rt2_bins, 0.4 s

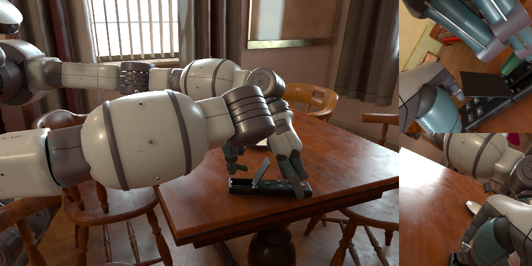R 933 -144 72, -3 28 -96, 10 96 27, 0, tips 21 44 153, 25 73 155, 9 56 79. L 1082 -141 30, 34 2 -94, -14 99 -3, 47, tips 26 -12 153, 22 -103 155, 9 -54 93. Camera 930 -784 403, -12 92 -37, 99 12 0

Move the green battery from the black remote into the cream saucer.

0 125 128 129 128 128 128 255 128 128 128 128 128 128 128 128 128 126 168 172 128 128 129 158 124 128 128 128 128 128 128 128 128
